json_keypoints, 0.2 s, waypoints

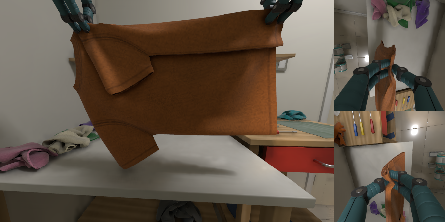R 446 -223 1137, 32 0 -95, -94 7 -32, 0, tips 0 -6 145, 12 6 145, -12 6 146. L 467 191 1131, 31 0 -95, 95 -5 31, 1, tips 0 12 145, 12 -6 147, -12 -7 146. Base. Head 0 9. Camera 189 0 975, 99 0 -15, 0 -100 0
{"right": {"points": [407.4, -222.4, 1250.0, 455.7, -223.5, 1139.7, 436.8, -222.2, 1133.3], "thumb": [0.0, -6.1, 144.8], "index": [11.5, 6.0, 145.3], "middle": [-11.5, 6.0, 146.0]}, "left": {"points": [429.2, 191.9, 1245.3, 476.9, 190.8, 1134.7, 456.6, 191.9, 1128.0], "thumb": [0.0, 12.0, 145.5], "index": [11.5, -6.0, 147.0], "middle": [-11.5, -7.0, 146.3]}, "base": [0.0, 0.0, 0.000], "head": [0.000, 0.150]}

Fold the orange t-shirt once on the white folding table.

{"right": {"points": [423.3, -222.4, 1233.7, 469.8, -223.5, 1122.6, 450.4, -222.2, 1116.3], "thumb": [0.0, 25.3, 123.0], "index": [11.5, -17.4, 132.3], "middle": [-11.5, -18.8, 131.2]}, "left": {"points": [444.1, 191.9, 1229.9, 489.1, 190.9, 1118.2, 470.1, 191.9, 1112.3], "thumb": [0.0, -21.5, 123.8], "index": [11.5, 22.3, 130.3], "middle": [-11.5, 18.4, 130.9]}, "base": [0.1, 0.0, 0.000]}
